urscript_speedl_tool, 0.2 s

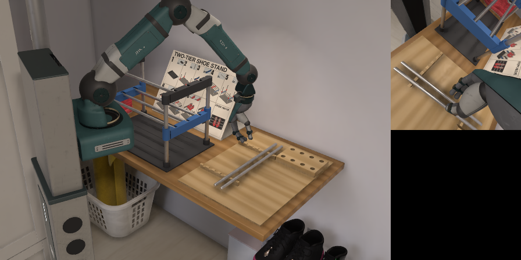R 202 796 1400, 42 80 -43, -56 60 57, 19, tips 15 30 125, 24 64 126, 7 64 125. Base. Camera 929, 1 48 88, 100 -2 0

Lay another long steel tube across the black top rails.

speedl(in_tool([-0.006, 0.087, 0.138, 0.01, -0.14, -0.18]), a=5)
rq_move(204)
set_thumb([0.000, 0.000, 0.000])
set_index([0.000, 0.000, 0.000])
set_middle([0.000, 0.000, 0.000])
set_base([0.000, 0.000, 0.00])
